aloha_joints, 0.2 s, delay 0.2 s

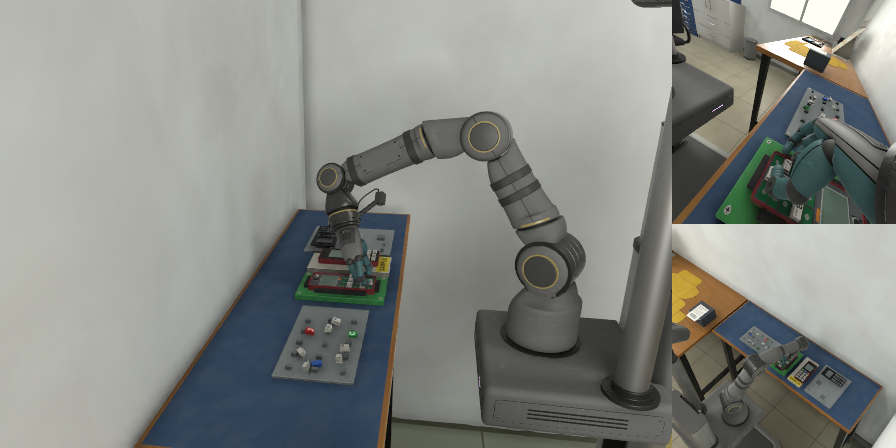R joints 28 25 20 93 20 87 -94, 398 -4 34, -39 -10 -92, 2 99 -11, 10, tips 14 23 91, 15 56 92, 6 37 62. Torso joints 399. Base. Camera 277 1026 538, 17 -92 -35, -98 -18 0
[0.490, 0.445, 0.344, 1.621, 0.346, 1.524, -1.637, 0.13, 0.014, 0.023, 0.091, 0.015, 0.056, 0.092, 0.006, 0.037, 0.062, 0.399, 0.000, 0.000, 0.000]

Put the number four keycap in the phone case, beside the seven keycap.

[0.359, 0.471, 0.417, 1.562, 0.449, 1.398, -1.477, 0.13, 0.014, 0.023, 0.091, 0.015, 0.056, 0.092, 0.006, 0.037, 0.062, 0.399, 0.000, 0.000, 0.000]
